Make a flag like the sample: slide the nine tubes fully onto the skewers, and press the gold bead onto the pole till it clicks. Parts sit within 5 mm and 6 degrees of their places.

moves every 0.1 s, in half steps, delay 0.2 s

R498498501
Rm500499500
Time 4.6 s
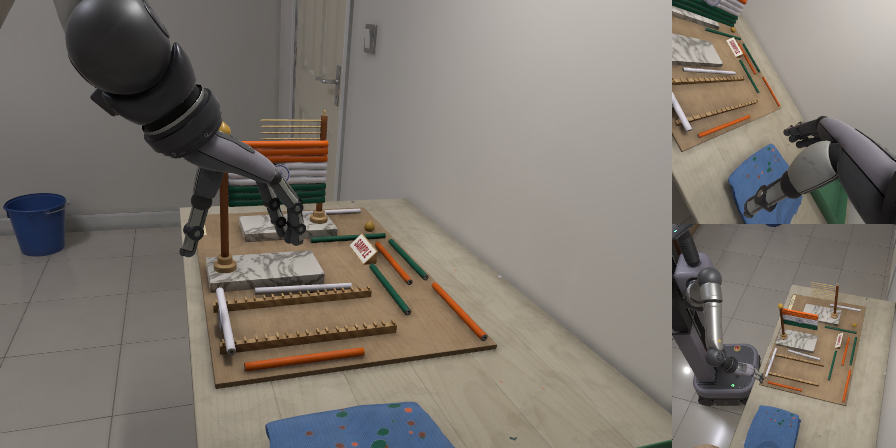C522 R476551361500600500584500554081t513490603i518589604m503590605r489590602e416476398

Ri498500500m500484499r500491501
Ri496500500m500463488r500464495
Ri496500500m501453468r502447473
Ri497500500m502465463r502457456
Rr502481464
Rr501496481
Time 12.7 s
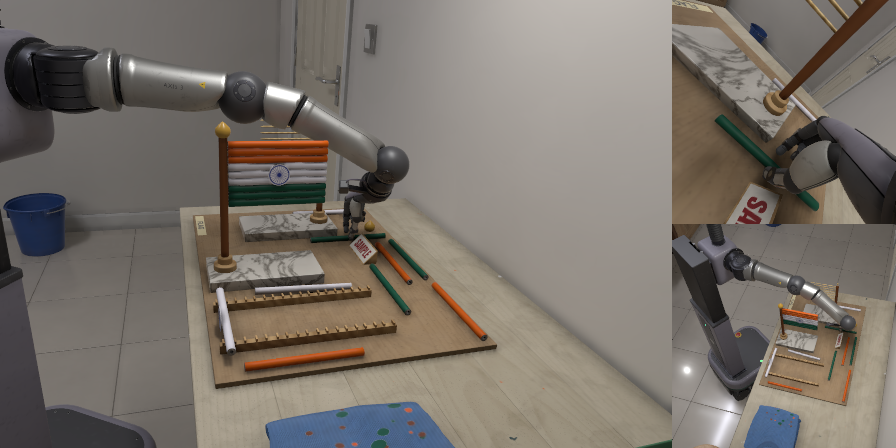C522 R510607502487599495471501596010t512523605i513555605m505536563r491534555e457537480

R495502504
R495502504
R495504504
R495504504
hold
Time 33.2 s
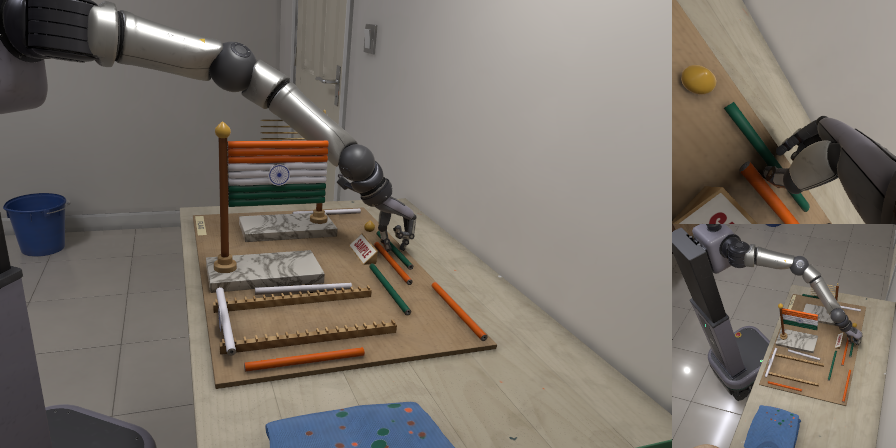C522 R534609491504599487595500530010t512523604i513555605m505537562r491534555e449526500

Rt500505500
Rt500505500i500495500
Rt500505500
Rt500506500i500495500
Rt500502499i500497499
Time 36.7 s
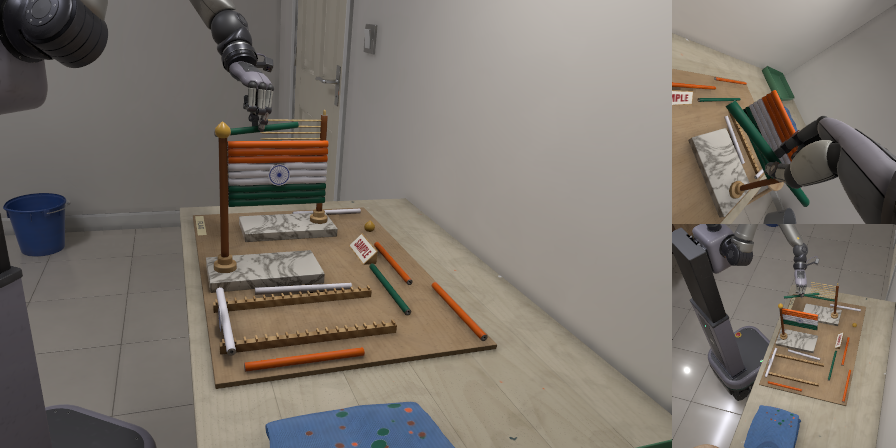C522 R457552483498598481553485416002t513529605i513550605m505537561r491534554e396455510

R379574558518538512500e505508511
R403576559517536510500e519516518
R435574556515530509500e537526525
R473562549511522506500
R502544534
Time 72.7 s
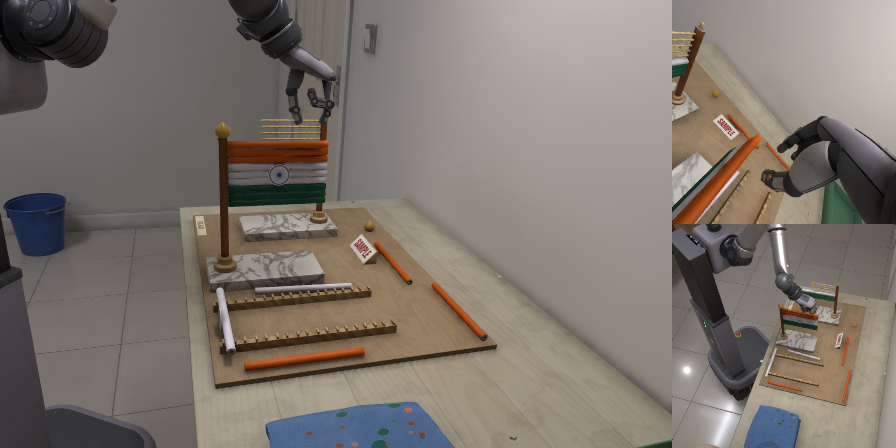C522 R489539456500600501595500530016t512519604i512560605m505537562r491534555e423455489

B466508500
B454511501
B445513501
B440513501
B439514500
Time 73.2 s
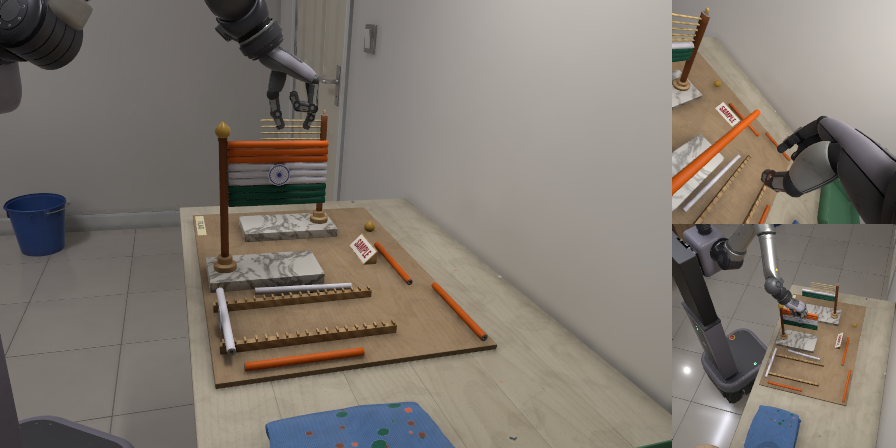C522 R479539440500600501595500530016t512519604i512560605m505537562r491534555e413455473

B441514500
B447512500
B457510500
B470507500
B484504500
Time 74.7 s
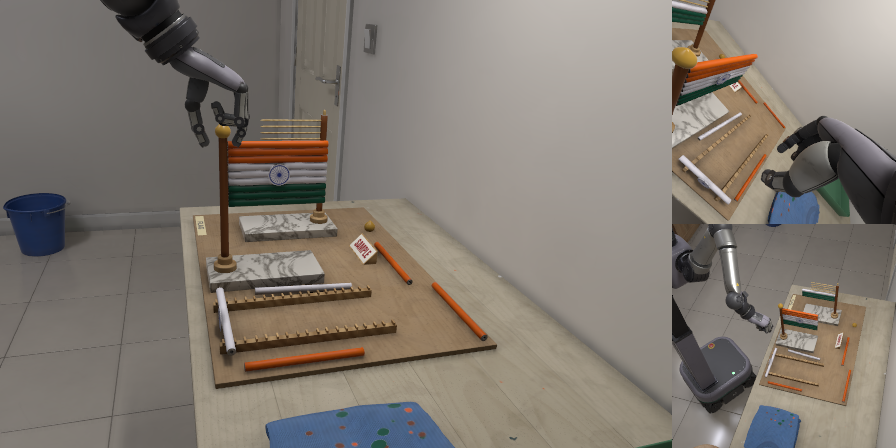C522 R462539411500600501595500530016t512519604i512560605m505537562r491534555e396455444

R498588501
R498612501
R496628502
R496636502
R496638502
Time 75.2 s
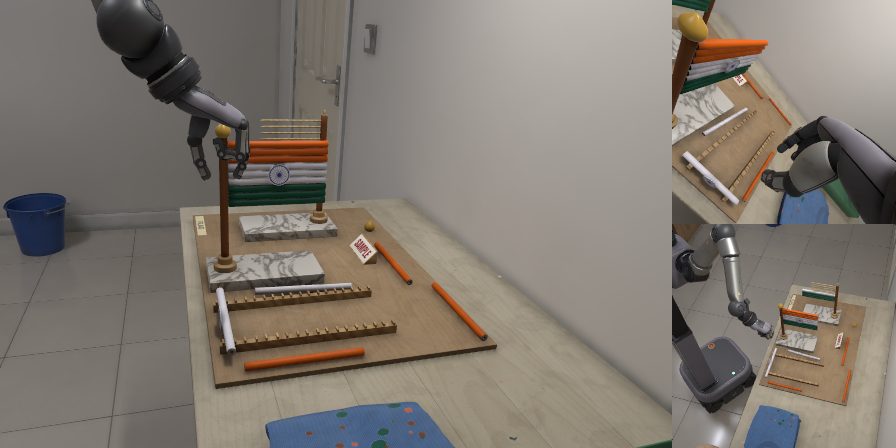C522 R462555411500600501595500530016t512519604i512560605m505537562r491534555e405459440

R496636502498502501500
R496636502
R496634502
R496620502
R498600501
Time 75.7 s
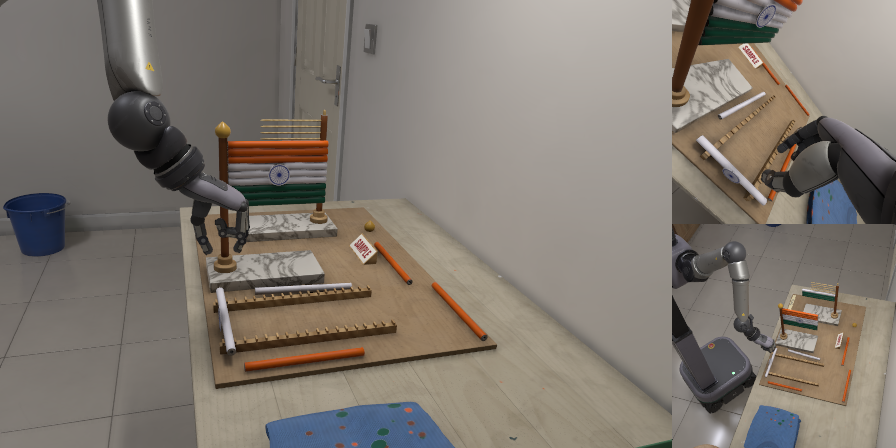C522 R462585411499600500595501530016t512519604i512560605m505537562r491534555e420475433

R498574501
R498552501
R498530501
hold
hold
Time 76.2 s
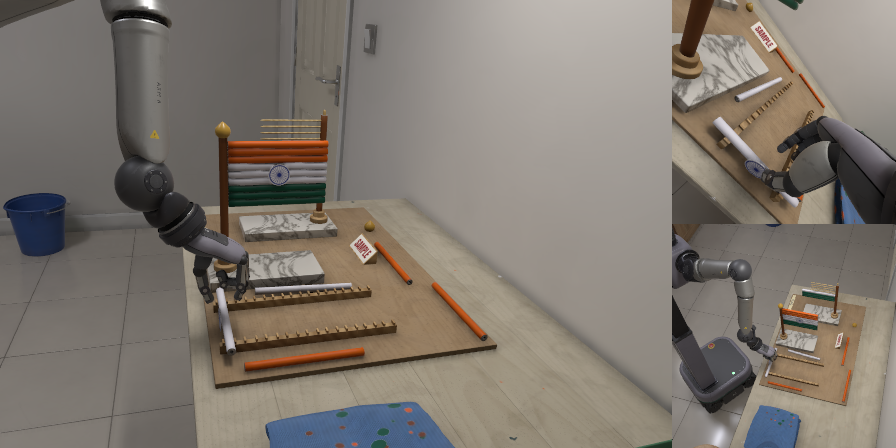C522 R462598411499600500596501529016t512519604i512560605m505537562r491534555e426487429

hold
hold
R498514501
R498528501
R497538499
R497536499
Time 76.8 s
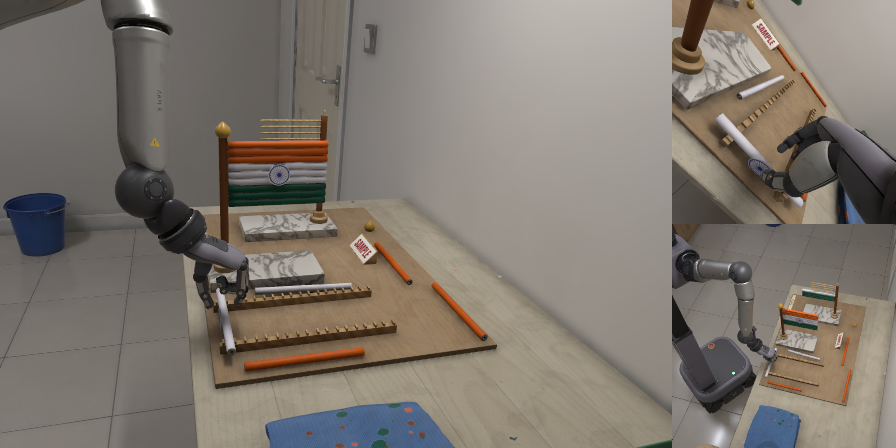C522 R462600411499600500596501530016t512519604i512560605m505537562r491534555e427489427

R498526501
hold
hold
hold
hold
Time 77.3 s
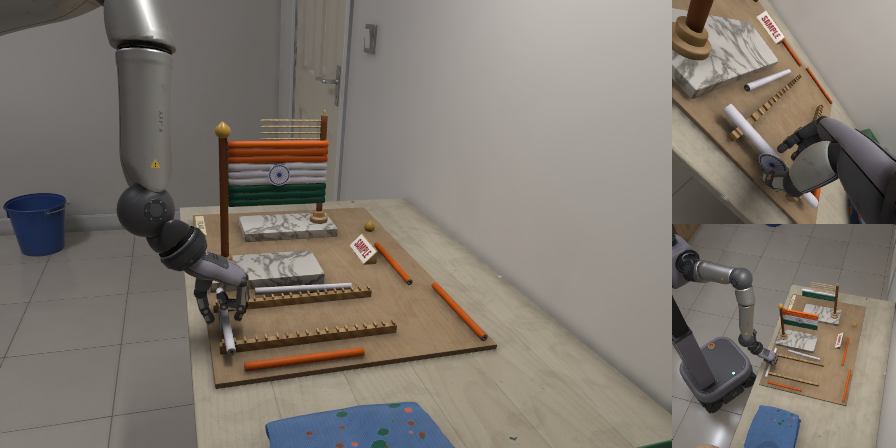C522 R462605411500600500596500530016t512519604i512560605m505537562r491534555e428493425

Rt500504500i500495500
Rt500505500
Ri500494500
Rt500504500i500494500
Rt500503500i500494500
Rt500503500i501494500
Rt500504500
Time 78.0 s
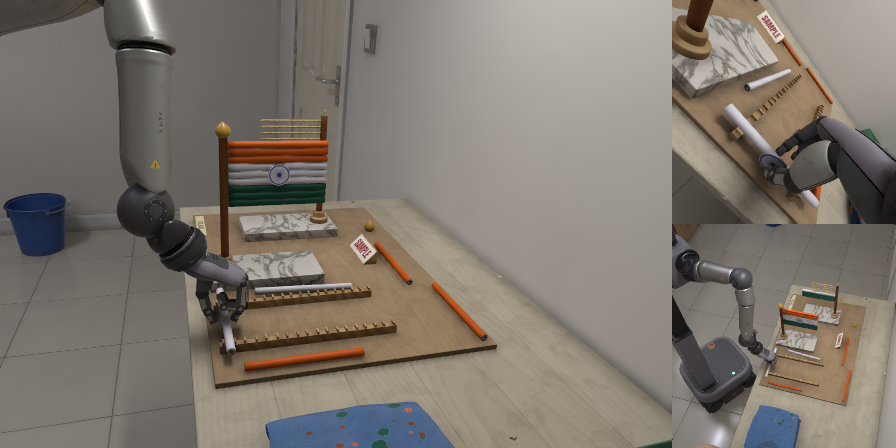C522 R462605411499600500596500530006t512525604i513552606m505537562r491534555e428493425

Rt500504500i500499499
Rt500501500i500496499
Rm500500499r500500499
R498496501i501495499
R496488502
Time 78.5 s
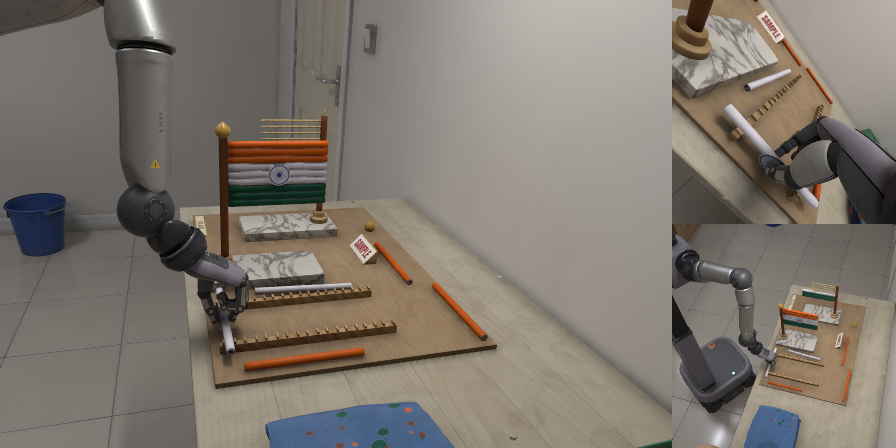C522 R462605411500600500596500530004t512527605i513550606m505537562r491534555e428493425

R493476505r500500499
R484462518502506499500i500497499m500500499
R470456537502514499500
R446464567504526498500
R427478592504536500500
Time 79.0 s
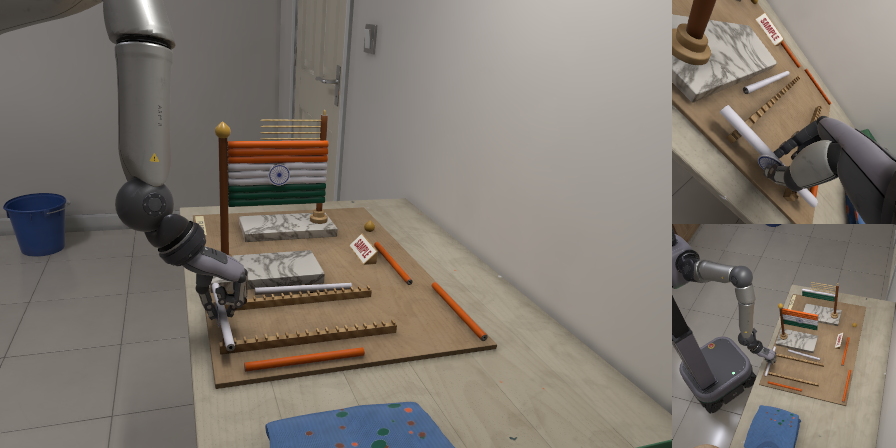C522 R461602412500600500596500528005t512525605i513549606m506537561r491534554e427488429

R409492609506542499500
R403502614507546501500
R398506611506546504500
R397508610506548504500
R394506609507548506500e475504569
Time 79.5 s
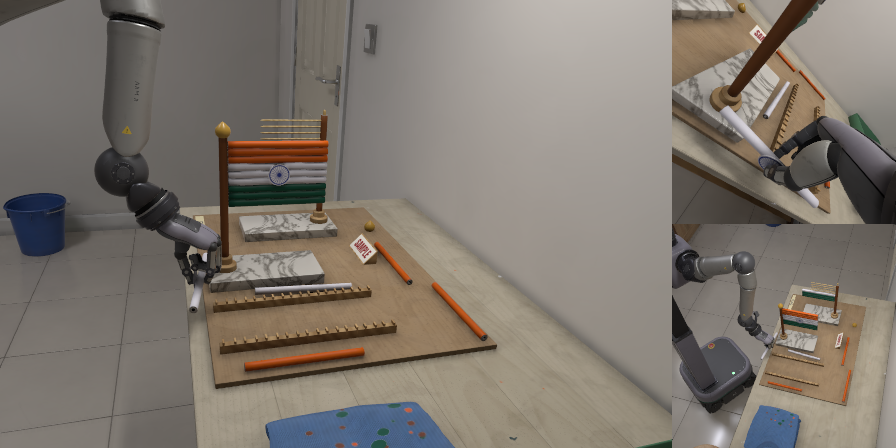C522 R444599433501600505600499500005t512525605i513549606m506537560r491534554e422483443

R392504609509548505500
R392500607509548505500
R388498605509548507500
R387494603508548508500
R384488600508546508500
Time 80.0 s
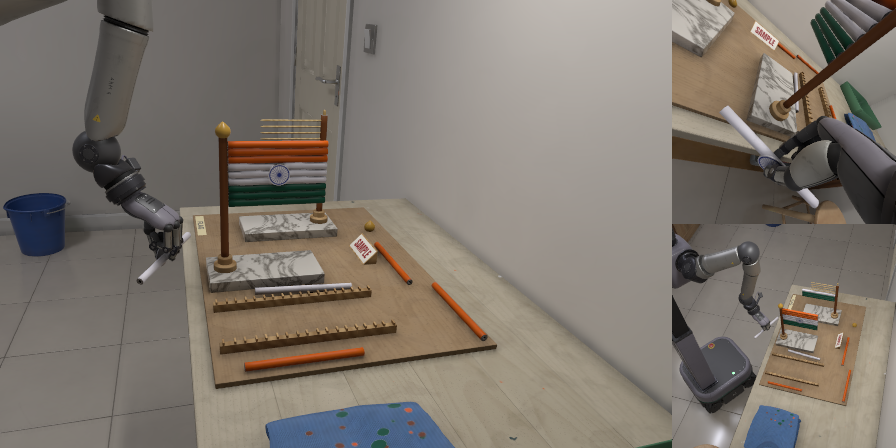C522 R425600453500600510596503471005t512525605i513549606m506537560r491534554e416484457

R381482597508546508500
R378476591507546510500
R375468584505544511500
R373462579504544514500
R370456573502542514500
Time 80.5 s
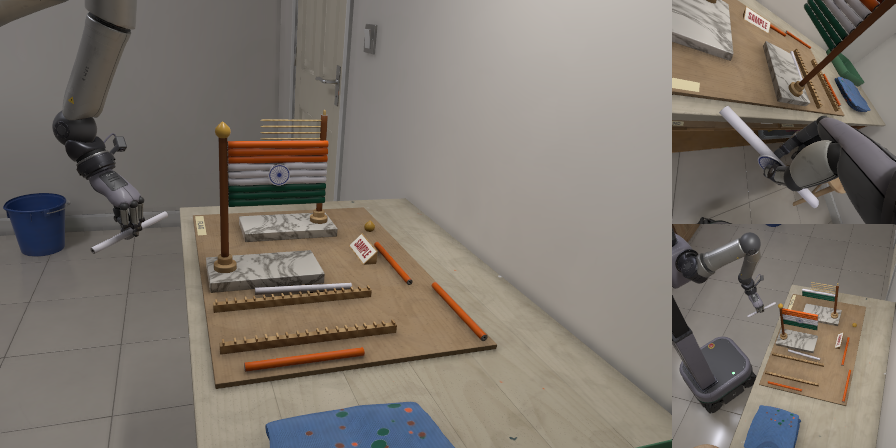C522 R400596474499599515580510441005t512525605i513549606m506537560r491534554e408484468

R370450567500540515500
R369444560501538517500
R373442554499534518500
R390446543499528518500
R413456531499522513500
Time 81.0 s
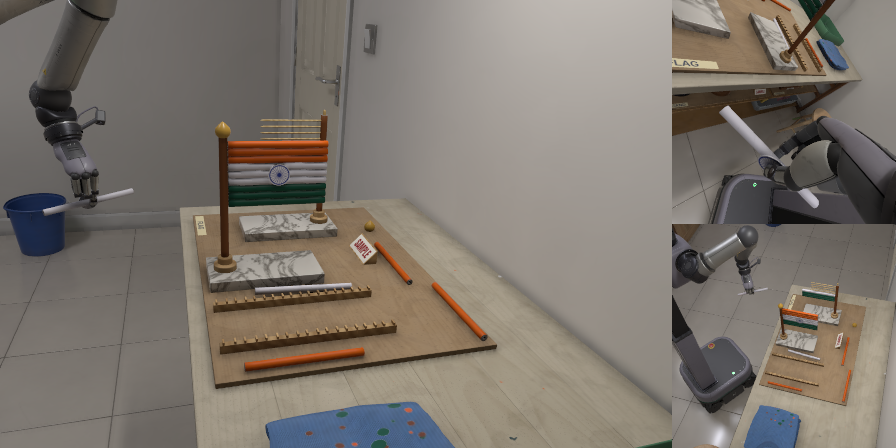C522 R375587487494598517560517422005t512525605i513549606m506537560r491534554e401483474

R444470517499514509500
hold
hold
hold
hold
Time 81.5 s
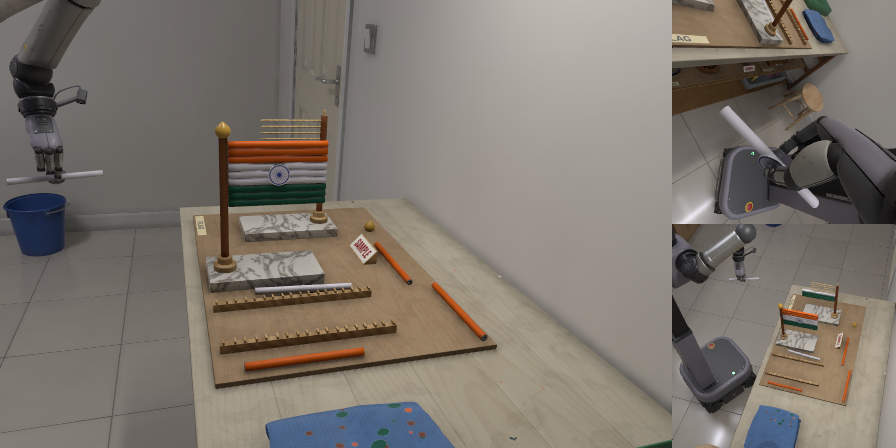C522 R363581491489598517551520416005t512525605i513549606m506537560r491534554e398482475

B501499499
B505492491
B511480478
B518466462
B523455451
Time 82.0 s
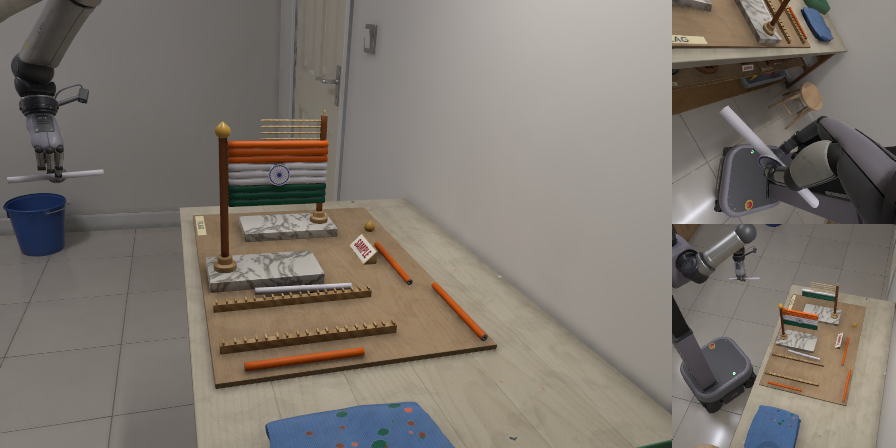C522 R368581490490598518548520415005t512525605i513549606m506537560r491534554e404482474

B526449444
B527449444
B524454448
B519464459
B512477473
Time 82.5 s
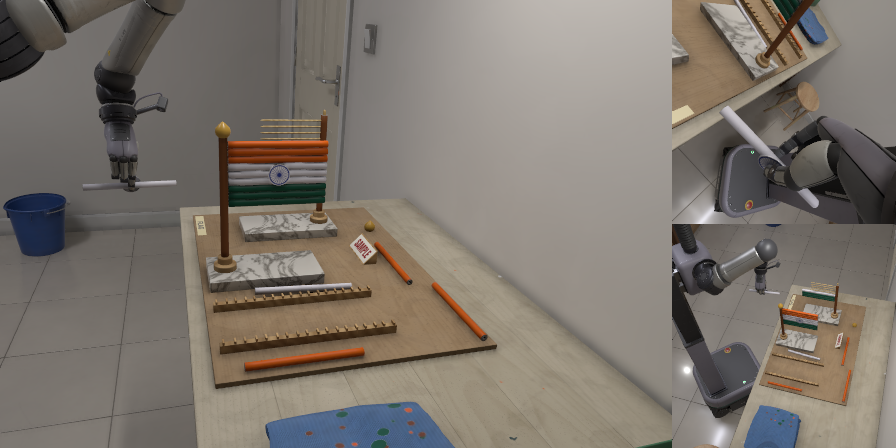C522 R414581482493598519530520407005t512525605i513549606m506537560r491534554e440482460

B505490489
hold
hold
hold
hold
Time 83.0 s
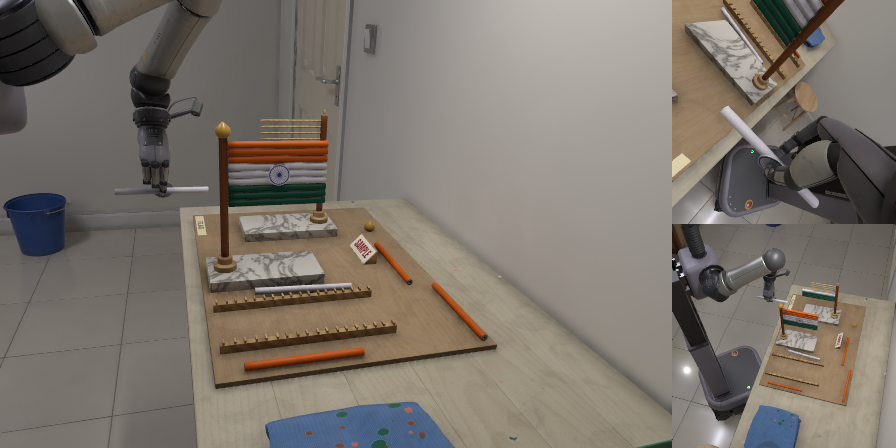C522 R418581479494598519527520406005t512525605i513549606m506537560r491534554e448482455

hold
hold
hold
R499494503
R506476513
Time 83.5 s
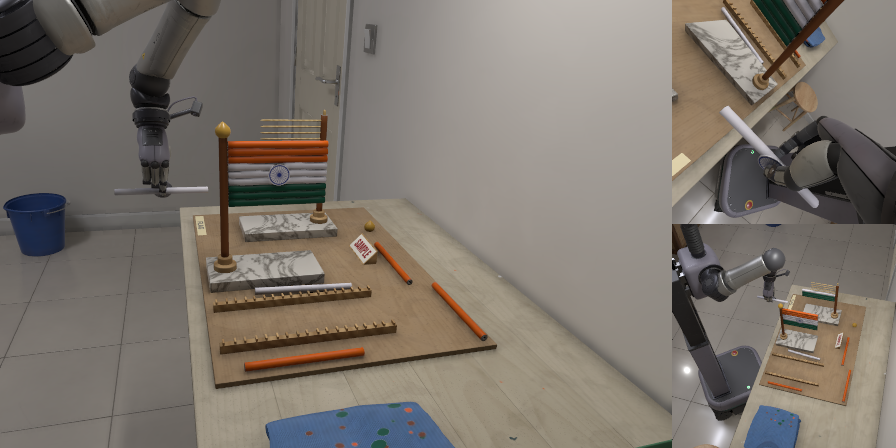C522 R419581479494598519527520406005t512525605i513549606m506537560r491534554e449482455

R514452529
R524420546
R534400559
R547394569
R559404571
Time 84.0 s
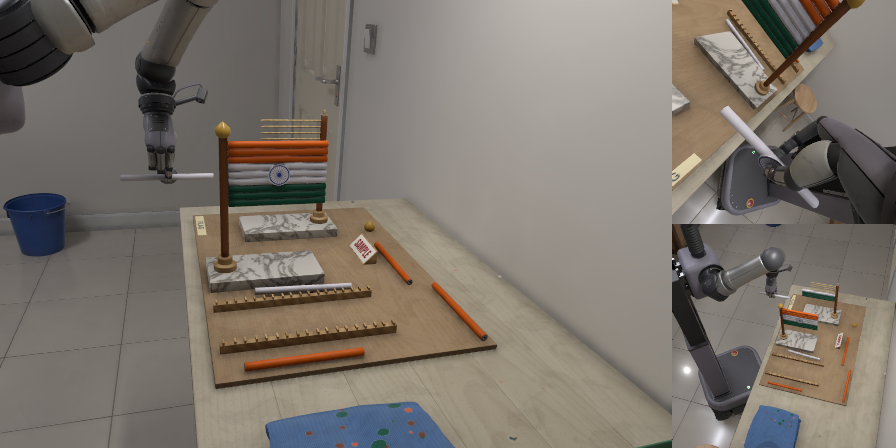C522 R423569486494598519527520406005t512525605i513549606m506537560r491534554e449478451

R570440561
R574476546
R565502531
R549510518
R530508509502500499500
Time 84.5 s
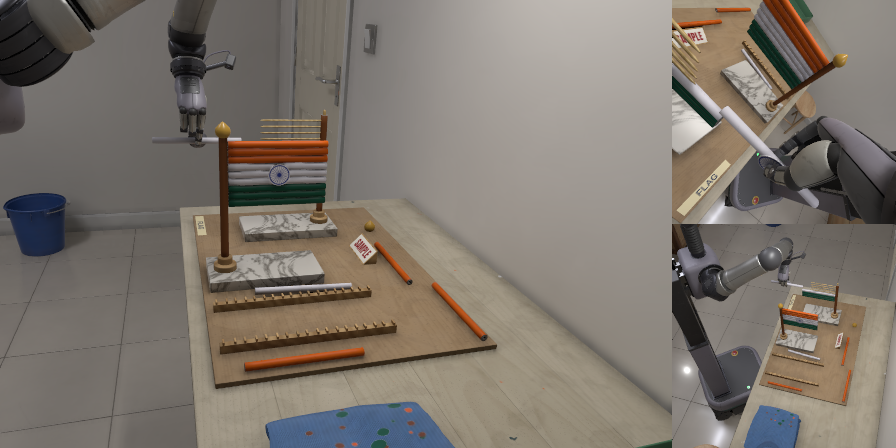C522 R437560497494598519527520406005t512525605i513549606m506537560r491534554e450477449

hold
hold
hold
hold
hold
hold
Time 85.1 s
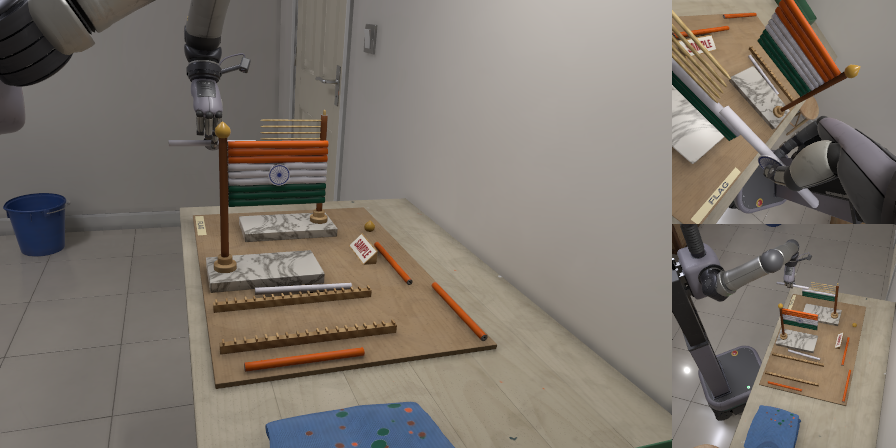C522 R439561498494598520527521406005t512525605i513549606m506537560r491534554e451478449

R496500500
R494498501
hold
R496498500
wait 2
R502504499499500498500
R504508500501502497500
R507508501
R507504501
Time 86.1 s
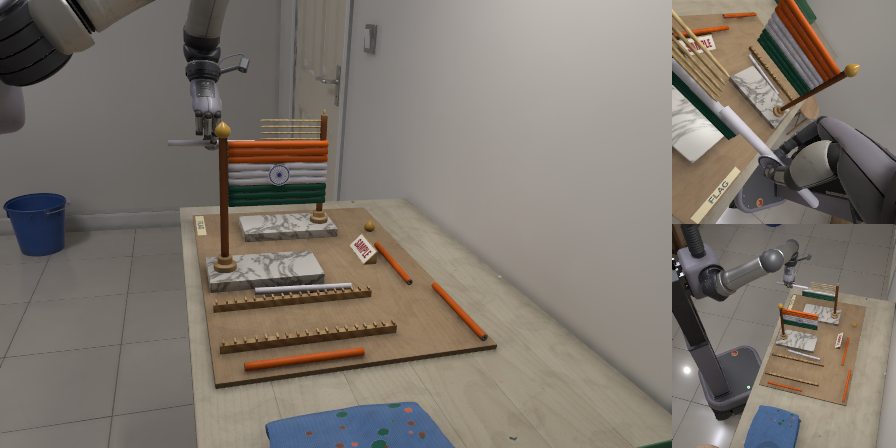C522 R439562498494598520527521406005t512525605i513549606m506537560r491534554e451478449

R512500502499500498500
R514498503
R520498507
R528500510
R548500514
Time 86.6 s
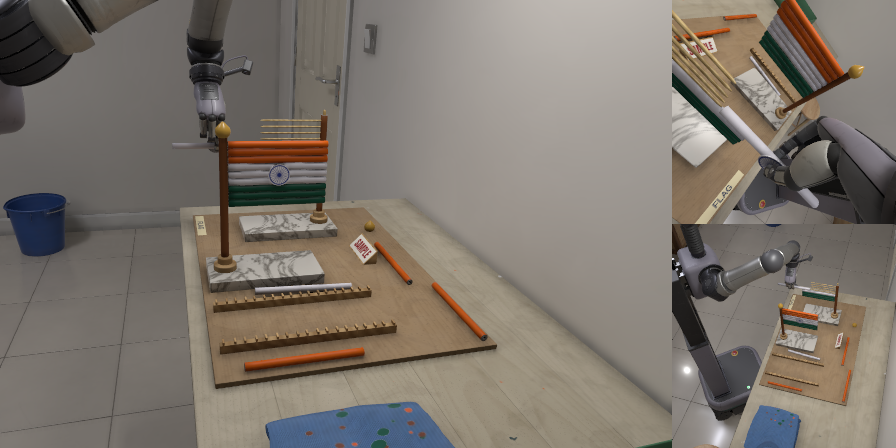C522 R442562498495598520527521406005t512525605i513549606m506537560r491534554e451479449

R570500520
R589498525
R594498527
R572498521
hold
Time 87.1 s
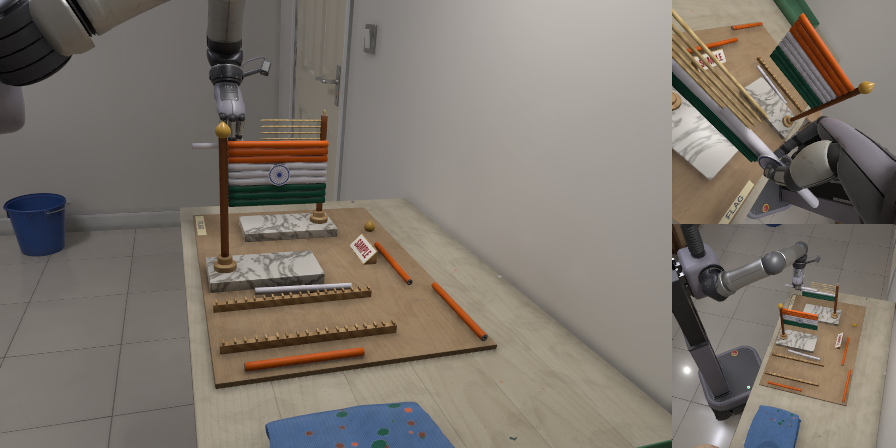C522 R454563502495598520526520406005t512525605i513549606m506537560r491534554e453482450

hold
hold
hold
hold
Rt500501500i500499500
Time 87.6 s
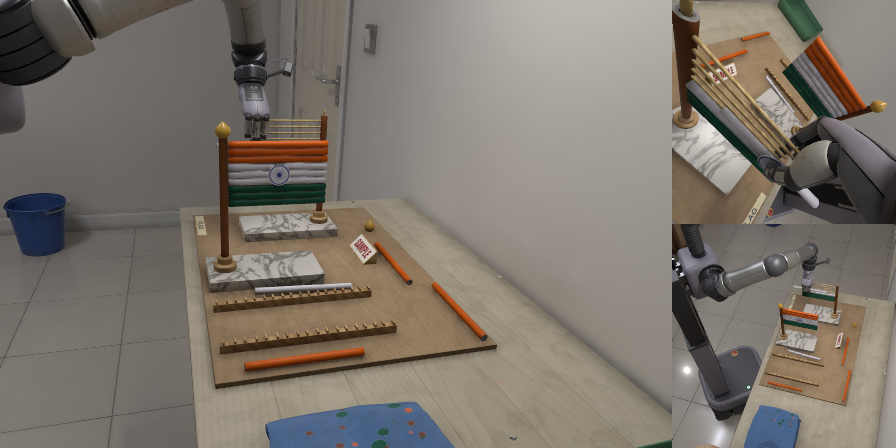C522 R461563504495598520527520406005t512525605i513549606m506537560r491534554e453484451

Rt501500500i500499500
Rt500498500i500501500
Rt500497500i500503500
Rt500496500i500504500
Rt500494500i499509500m500500501
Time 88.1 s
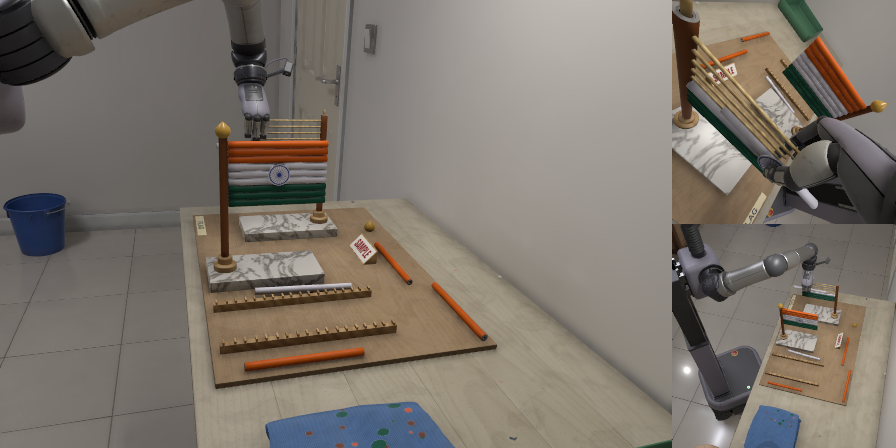C522 R461563504496598520527521406007t512523605i513550606m506537560r491534554e453484451

Rt500497500r500500501
Rm500500501
Rm500500501
Rr500500501
Rt500501500
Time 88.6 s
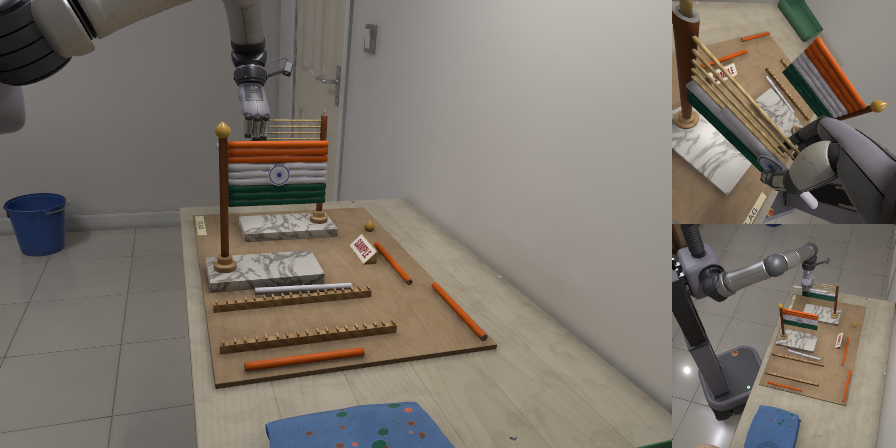C522 R461563504496598520527521406016t512519605i512559606m506537562r491534555e453484451

hold
R478498494
R443498483
R406498473
R378498465
R377498472497500499500
R392498492493500499500
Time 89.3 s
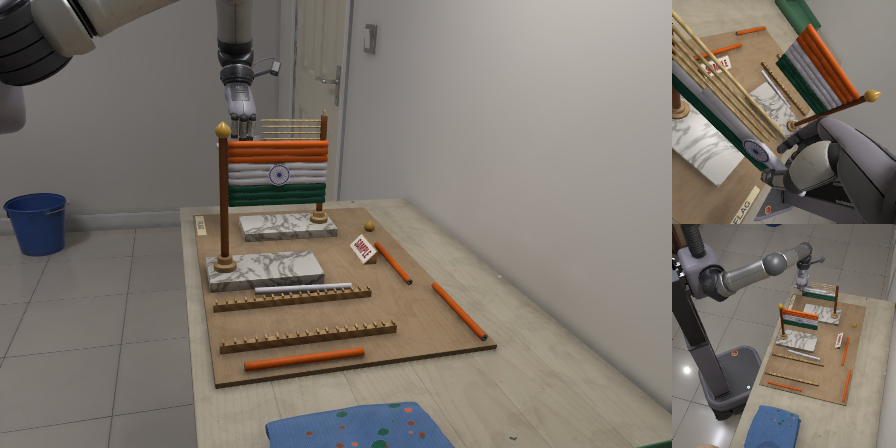C522 R448563500496598520527521406015t512520605i512559606m506537562r491534555e452481449

R425500513486500497500
R458504529481500497500
R493504534478500494500
R525504533476500495500
R547502528478500494500
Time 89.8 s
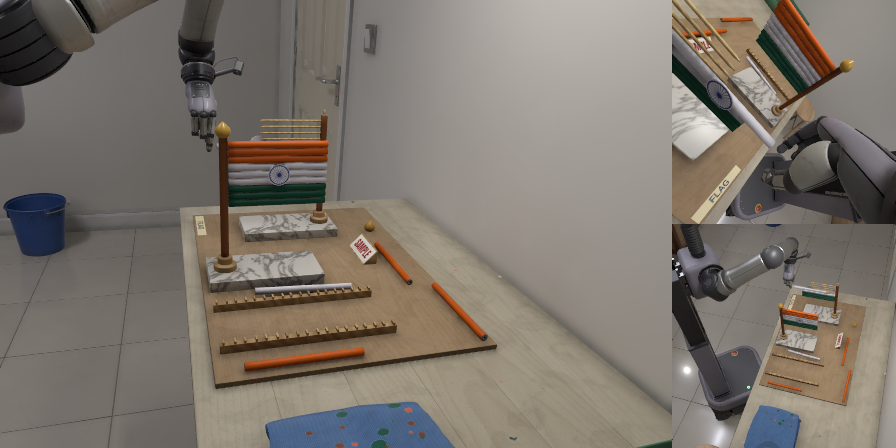C522 R437563503499599510527510404015t512520605i512559606m506537562r491534555e446481458

R558500523483500496500
R554500518489500496500
R545498513495500498500
R530498509
hold
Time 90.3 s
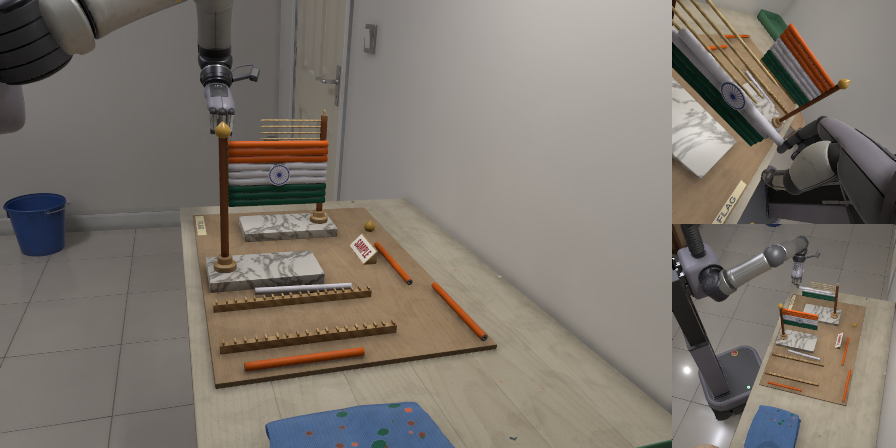C522 R446563507501600501527500404015t512520605i512559606m506537562r491534555e443486463

hold
R500498500
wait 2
R494488485502508499500t500504499i500496499
R493476473504518498500m500500499r500500499
R503462457506530499500m500499500r500500499
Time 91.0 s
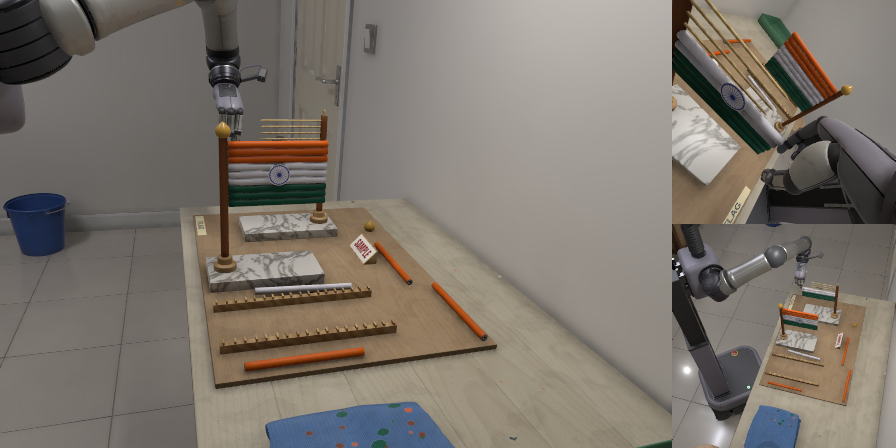C522 R448563507501600500527500404015t512520605i512559606m506537562r491534555e444487463

R519456448506540499500t500501500
R536452441508548499500i500499500m500500499
R545452442508550499500r500500499
R552454443507552497500t500499500i500501500m500500501r500500501
R554456444507550497500i500501500
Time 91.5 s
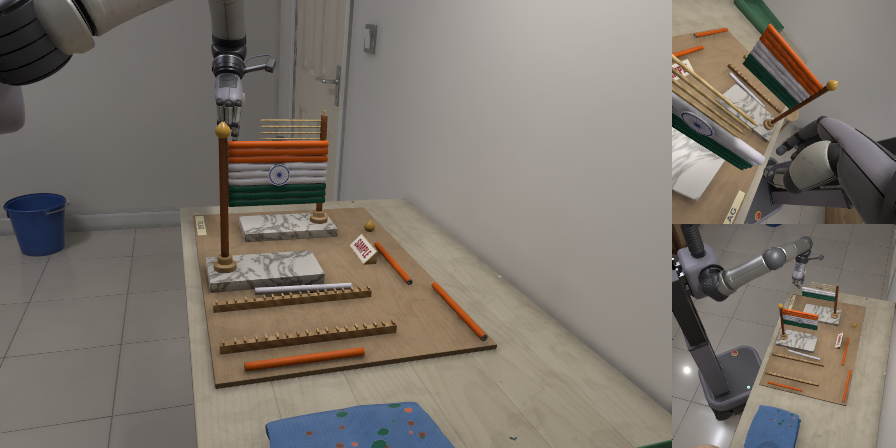C522 R452556499502600504504504400010t512524604i513555605m506536561r491534554e450481452

R557456445506550498500
R559458444507550497500
R559460444507552497500
R561462443507552497500
R562464443507552497500
